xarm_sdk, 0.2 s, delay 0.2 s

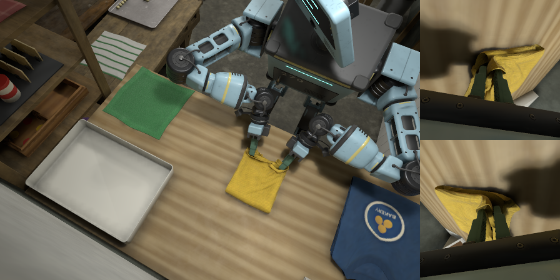R 427 -58 42, 55 22 -81, -83 -1 -56, 15. L 426 67 43, 56 -20 -80, 82 1 57, 15. Base. Camera 922 -24 991, -42 -19 -89, -48 88 4
right.set_servo_cartesian([426.8, -57.7, 41.7, -145.0, 10.2, -82.0])
right.set_gripper_position(117)
left.set_servo_cartesian([426.4, 66.9, 42.8, 144.6, 10.0, 83.6])
left.set_gripper_position(113)
base.move(0.0, 0.0, 0.0)

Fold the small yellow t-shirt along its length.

right.set_servo_cartesian([423.9, -57.5, 43.2, -145.3, 10.1, -82.1])
right.set_gripper_position(116)
left.set_servo_cartesian([423.2, 67.5, 44.3, 144.8, 10.1, 83.6])
left.set_gripper_position(136)
base.move(0.0, 0.3, 0.0)
